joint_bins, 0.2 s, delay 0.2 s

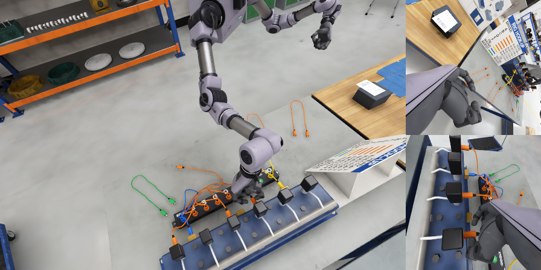R joints 37 45 58 21 -97 137, 495 -711 188, 56 -2 -83, -77 -39 -51, 13, tips 14 27 108, 23 66 109, 5 44 71, -11 41 63, -27 38 58. L joints 20 31 107 92 -100 68, 455 201 272, -49 -85 -18, -67 24 70, 12, tips 15 -28 109, 23 -65 110, 5 -44 74, -11 -40 66, -27 -38 59. Torso joints 500. Base. Camera 546 -951 893, -41 46 -79, 85 52 -13

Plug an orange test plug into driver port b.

109 115 167 93 113 134 34 128 128 128 128 128 128 128 128 128 128 128 128 128 128 128 129 128 127 128 128 128 32 128 128 128 128 128 128 128 128 128 128 128 128 128 128 128 128 128 128 128
